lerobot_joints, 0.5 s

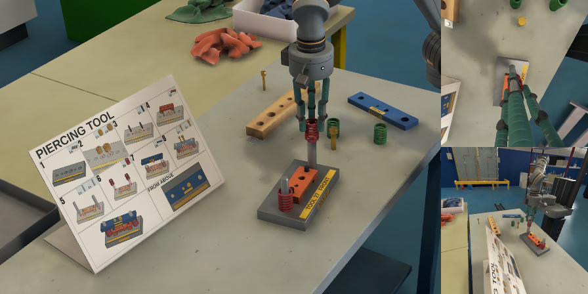R joints 6 -56 18 101 -20 71 60, 438 247 165, 0 0 -100, -49 -87 0, 33. Torso joints 764. Base. Camera -315 1513 1081, 53 -65 -55, -80 -59 -8
{"j1.pos": 6.3, "j2.pos": -56.3, "j3.pos": 18.5, "j4.pos": 100.7, "j5.pos": -19.9, "j6.pos": 71.5, "j7.pos": 59.8, "grip.pos": 26, "t1.pos": 764.2, "forward.pos": 0.0, "left.pos": 0.0, "turn_left.pos": 0.0}

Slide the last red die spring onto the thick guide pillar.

{"j1.pos": 9.1, "j2.pos": -59.6, "j3.pos": 22.7, "j4.pos": 104.9, "j5.pos": -16.0, "j6.pos": 60.7, "j7.pos": 63.5, "grip.pos": 16, "t1.pos": 764.2, "forward.pos": 0.0, "left.pos": -0.1, "turn_left.pos": 0.0}
